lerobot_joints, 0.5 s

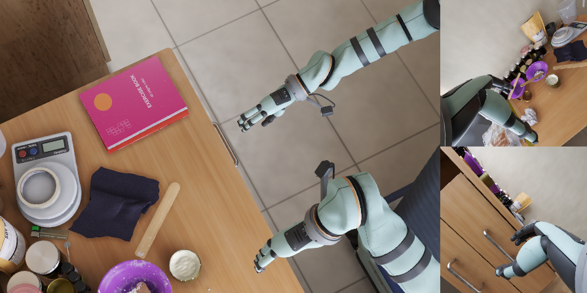R joints -9 27 -1 81 -28 8 50, 427 -407 224, 57 0 -82, 82 0 57, 54, tips 13 6 105, 18 72 105, 3 72 105. L joints 78 11 -42 79 71 -124 102, 560 -57 582, -1 0 -100, -100 0 1, 81, tips 13 10 103, 18 -89 104, 3 -89 105. Torso joints 273. Camera 745 150 1791, -13 -33 -94, -89 45 -3
{"right_j1.pos": -8.7, "right_j2.pos": 27.1, "right_j3.pos": -1.2, "right_j4.pos": 80.7, "right_j5.pos": -27.9, "right_j6.pos": 8.3, "right_j7.pos": 50.1, "right_grip.pos": 67, "right_thumb_x.pos": 12.7, "right_thumb_y.pos": 5.9, "right_thumb_z.pos": 104.9, "right_index_x.pos": 17.8, "right_index_y.pos": 72.2, "right_index_z.pos": 105.4, "right_middle_x.pos": 3.4, "right_middle_y.pos": 72.2, "right_middle_z.pos": 105.1, "left_j1.pos": 78.3, "left_j2.pos": 10.8, "left_j3.pos": -41.9, "left_j4.pos": 79.0, "left_j5.pos": 71.5, "left_j6.pos": -123.8, "left_j7.pos": 102.4, "left_grip.pos": 100, "left_thumb_x.pos": 12.7, "left_thumb_y.pos": 10.3, "left_thumb_z.pos": 103.3, "left_index_x.pos": 17.8, "left_index_y.pos": -89.0, "left_index_z.pos": 104.3, "left_middle_x.pos": 3.4, "left_middle_y.pos": -89.5, "left_middle_z.pos": 105.3, "t1.pos": 273.5}

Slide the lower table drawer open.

{"right_j1.pos": -9.4, "right_j2.pos": 28.2, "right_j3.pos": -0.8, "right_j4.pos": 84.7, "right_j5.pos": -20.2, "right_j6.pos": 7.2, "right_j7.pos": 44.2, "right_grip.pos": 67, "right_thumb_x.pos": 12.7, "right_thumb_y.pos": 5.7, "right_thumb_z.pos": 104.9, "right_index_x.pos": 17.7, "right_index_y.pos": 72.4, "right_index_z.pos": 105.4, "right_middle_x.pos": 3.5, "right_middle_y.pos": 72.1, "right_middle_z.pos": 105.3, "left_j1.pos": 79.5, "left_j2.pos": 10.6, "left_j3.pos": -39.4, "left_j4.pos": 83.5, "left_j5.pos": 73.6, "left_j6.pos": -131.2, "left_j7.pos": 106.7, "left_grip.pos": 100, "left_thumb_x.pos": 12.7, "left_thumb_y.pos": 10.3, "left_thumb_z.pos": 103.3, "left_index_x.pos": 17.8, "left_index_y.pos": -89.0, "left_index_z.pos": 104.3, "left_middle_x.pos": 3.4, "left_middle_y.pos": -89.5, "left_middle_z.pos": 105.3, "t1.pos": 222.8}
